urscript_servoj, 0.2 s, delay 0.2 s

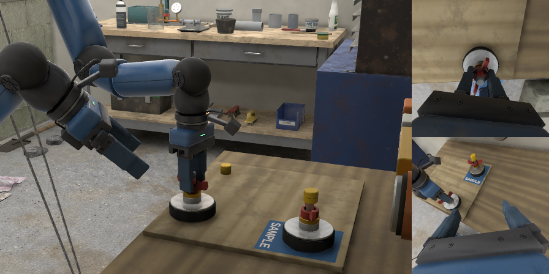R joints 28 -5 128 37 -93 140, 478 -273 1018, 63 35 -69, 44 -89 -5, 94. L joints -31 27 74 0 -101 -170, 520 -50 884, 0 0 -100, -36 -93 0, 33. Torso joints 728. Camera 781 -1082 1331, -21 93 -31, 98 22 0
servoj([0.4843, -0.0834, 2.2426, 0.6482, -1.6292, 2.4371]) # right
rq_move(0) # right
servoj([-0.5435, 0.4652, 1.2924, -0.0010, -1.7583, -2.9679]) # left
rq_move(166) # left
set_torso([0.728])

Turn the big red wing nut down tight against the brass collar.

servoj([0.4845, -0.0837, 2.2436, 0.6484, -1.6295, 2.4372]) # right
servoj([-0.5438, 0.4636, 1.2958, -0.0011, -1.7600, -2.9675]) # left
rq_move(40) # left
